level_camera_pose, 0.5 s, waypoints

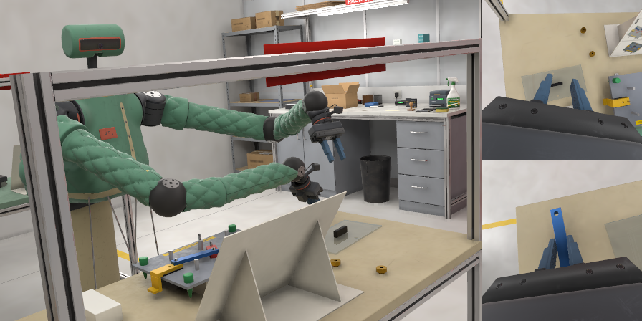R 240 563 1960, 41 80 44, 73 0 -69, 21. L 290 343 1751, 24 84 -49, -90 0 -43, 36. Base. Camera 616, -1 18 98, 100 8 0
R560641740541580544573500431021 L573586688524584451410500457036 B500500500

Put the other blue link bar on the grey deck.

R538625714544580540567500426000 L572585687
